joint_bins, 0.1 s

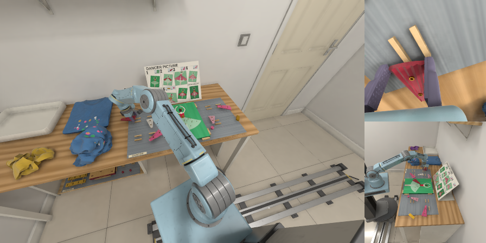R joints -3 65 28 57 -59 85 -53, 704 146 31, -6 -15 -99, -87 49 -2, 52. Torso joints 458. Base. Camera 9 146 665, 59 -33 -73, -49 -87 0

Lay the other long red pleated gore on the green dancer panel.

128 128 128 128 128 129 128 177 128 128 128 128
